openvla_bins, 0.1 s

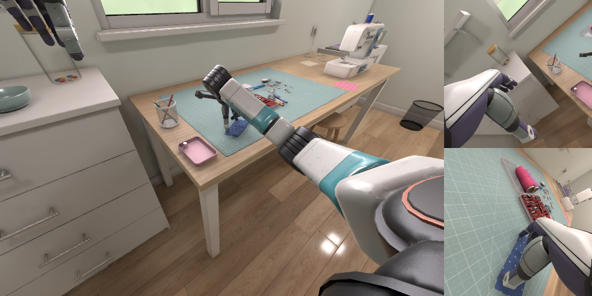R 43 -103 707, 13 83 54, 44 -54 72, 55, tips 15 -3 122, 16 97 121, 6 36 86, -8 31 78, -18 32 70. L -228 -159 254, 0 76 65, 61 52 -60, 93, tips 15 10 122, 21 -103 119, 4 -105 123, -13 -106 119, -28 -102 98. Camera 1179, 0 -76 -65

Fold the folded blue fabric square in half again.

128 124 126 128 128 128 134 128 131 128 127 128 128 128 128 128 128 128 128 128 128 128 128 128 128 128 128 128 255 128 128 128 128 128 128 128 128 128 128 128 128 128 128 128
